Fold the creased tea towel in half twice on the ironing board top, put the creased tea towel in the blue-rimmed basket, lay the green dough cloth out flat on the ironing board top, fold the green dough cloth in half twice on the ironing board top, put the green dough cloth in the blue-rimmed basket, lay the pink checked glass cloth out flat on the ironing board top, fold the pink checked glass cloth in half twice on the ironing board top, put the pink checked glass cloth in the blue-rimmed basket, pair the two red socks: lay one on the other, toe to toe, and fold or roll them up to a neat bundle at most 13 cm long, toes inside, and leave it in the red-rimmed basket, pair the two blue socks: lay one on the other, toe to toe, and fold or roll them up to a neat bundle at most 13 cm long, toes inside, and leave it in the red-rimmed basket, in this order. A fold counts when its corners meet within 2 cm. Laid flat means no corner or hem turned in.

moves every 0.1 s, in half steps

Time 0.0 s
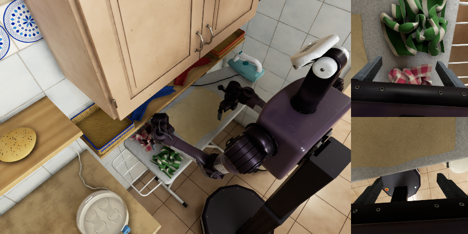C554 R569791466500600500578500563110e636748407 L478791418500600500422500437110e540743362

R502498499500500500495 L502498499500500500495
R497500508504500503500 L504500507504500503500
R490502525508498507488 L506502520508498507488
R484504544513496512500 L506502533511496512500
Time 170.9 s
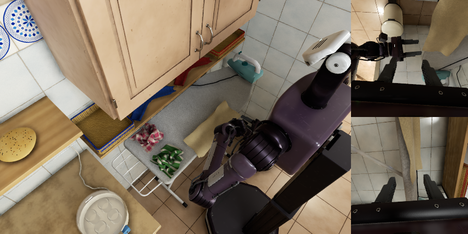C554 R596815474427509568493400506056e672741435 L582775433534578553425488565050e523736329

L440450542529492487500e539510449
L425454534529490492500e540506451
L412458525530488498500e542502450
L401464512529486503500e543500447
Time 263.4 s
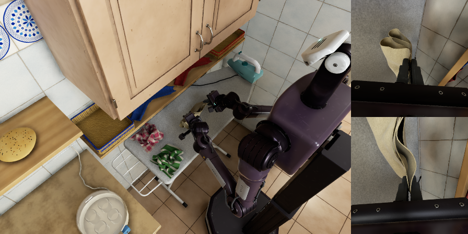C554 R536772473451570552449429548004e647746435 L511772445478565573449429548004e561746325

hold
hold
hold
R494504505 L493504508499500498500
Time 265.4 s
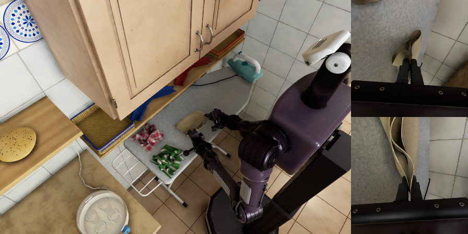C554 R540801469442554561461416537004e655747425 L515801441469550581461416537004e565744319

R523526479514500513500 L523526479512500514500
R527524477514500513500 L526524476514500513500
R526522476512500514500 L528522475514500513500
R528518475514500513500 L528518475514500513500
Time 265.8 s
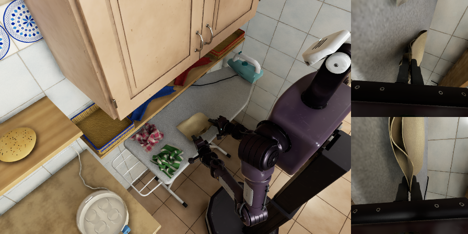C554 R546806464437541565470409528004e658747422 L520807436465538586470409528004e569743316

R528516475514500513500 L528516475512500514500
R528514472512500514500 L529514474512500514500
R529510474512500514500 L528510477513500512500
R525508478510500511500 L525508478510500511500
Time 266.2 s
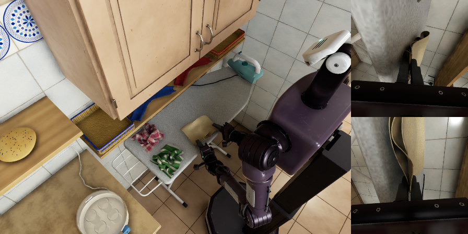C554 R552810459433529569479404520004e659746417 L526810431462527588479404520004e572742314

R517504485508500507500 L519504484506500508500
R509502491 L509502491505500504500
hold
hold
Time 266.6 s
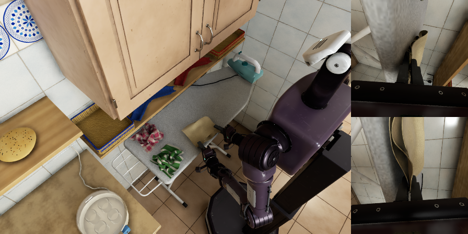C554 R553810457433526569481403517004e659746416 L528810429461523589482403517004e573741314

hold
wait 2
R504498498
L502498499
hold
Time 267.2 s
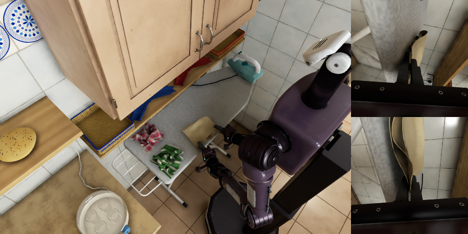C554 R554810457433526569481403517004e659746416 L528810429461523589482403517004e573741314

hold
R502496499500500500510 L502496499500500500510
R502494499500500500511 L502494499500500500511
R504492498 L502494499e506500499
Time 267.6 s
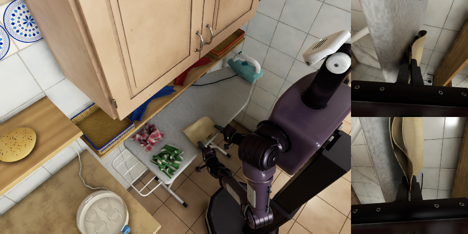C554 R554809457433526569481403518004e659746416 L528810429461524589482403518004e573741313

R504492498501500502516 L502494499500500500516e508500498
R504494498 L504494498e504498498
R503494496 L505494497e501498497
Le502498499
